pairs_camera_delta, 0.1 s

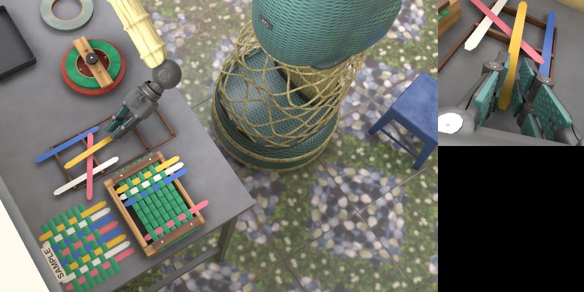R -307 -46 1790, -68 70 22, -65 -71 25, 16. Base. Camera 1684, 7 -39 -92

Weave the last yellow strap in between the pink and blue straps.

position x=+15 y=-7 z=-31 rotation rx=+0.0 ry=+0.2 rz=+0.5 grip=-3
